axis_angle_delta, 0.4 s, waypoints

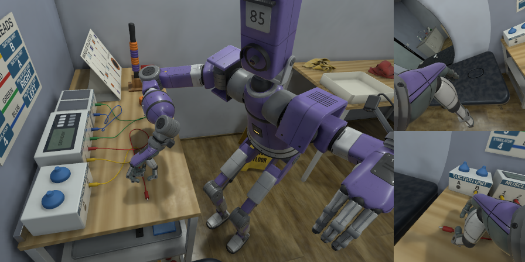R 517 -102 828, 15 38 -91, 91 -42 -2, 14, tips 17 27 106, 18 67 108, 6 43 74, -10 40 66. L 372 389 1165, 0 0 -100, -100 0 0, 96, tips 15 12 123, 21 -106 124, 4 -106 125, -13 -107 122. Base. Camera 728 386 1517, -52 -57 -64, -78 62 8

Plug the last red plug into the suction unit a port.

right position: 0.0 0.2 -0.9; rotation: -0.26 -0.13 0.96 6.3; gripper: 1.4; thumb: 0.0 0.0 0.0; index: 0.0 0.0 0.0; middle: 0.0 0.0 0.0; ring: 0.0 0.0 0.0
left position: 0.0 0.0 0.0
